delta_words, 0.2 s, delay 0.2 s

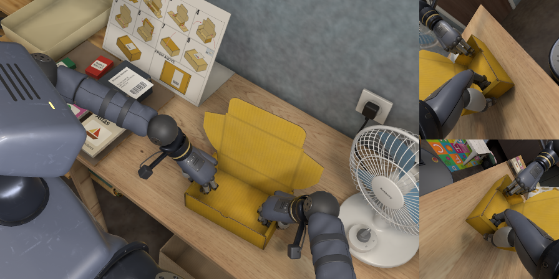R 177 1077 538, 20 97 13, -86 11 49, 9, tips 16 45 124, 23 69 125, 6 69 124, -10 45 57, -22 42 51. L -22 1079 659, 2 97 24, -84 -12 53, 11, tips 16 -36 125, 24 -62 124, 6 -61 124, -10 -44 56, -22 -42 51. Base. Camera 1116, 0 80 60, 100 -1 0

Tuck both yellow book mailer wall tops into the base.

R left 4 up 1 away 1 tipaway 0 close 9t501507498i500493499m500491499r500501500l500500500 L right 2 up 3 near 1 tipaway 0 close 11t500495498i500503499m500503499r500500500l500500500
